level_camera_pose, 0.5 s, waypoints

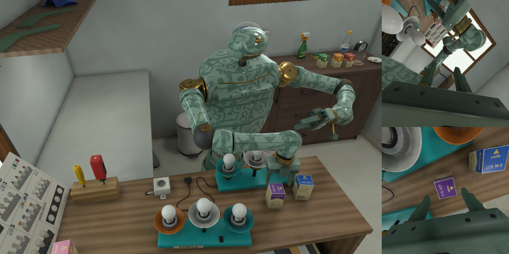R 321 809 681, 0 100 0, 100 0 -5, 75. L 421 644 834, -95 0 -32, 16 -87 -47, 42. Base. Camera 949, -2 61 79, 100 3 0
R580702420500600500600500495075 L605661458405500468516413453042 B500500500

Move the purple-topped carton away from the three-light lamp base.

R581710421500600500600500498066
